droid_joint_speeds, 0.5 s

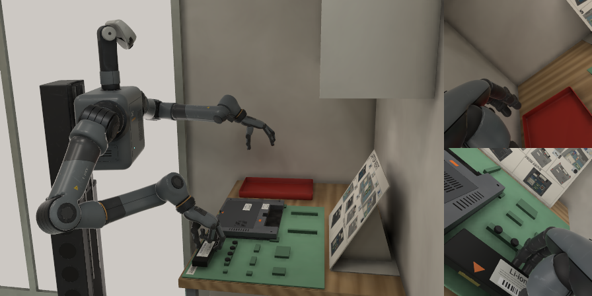R joints -20 47 -38 137 -13 -72 66, 368 -203 33, 0 0 -100, 98 -19 0, 40, tips 16 18 124, 26 75 125, 6 75 125, -13 41 58. L joints -1 77 -6 119 45 -52 39, 573 400 215, 18 6 -98, -98 1 -18, 85, tips 17 4 124, 28 -97 125, 6 -98 125, -17 -97 121. Torso joints 684. Base. Camera 453 -1560 666, -2 97 -23, 100 2 -3

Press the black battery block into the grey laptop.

[0.45, -0.23, -0.13, -0.03, 0.13, -0.42, -0.07, 0.73, 0.002, 0.011, -0.008, 0.000, -0.004, -0.002, 0.000, -0.006, -0.002, 0.000, 0.002, -0.002, 0.01, 0.00, 0.00, 0.00, 0.00, 0.00, 0.00, 0.12, 0.000, 0.000, 0.000, 0.000, 0.000, 0.000, 0.000, 0.000, 0.000, 0.000, 0.000, 0.000, 0.000, 0.000, 0.000, 0.000]
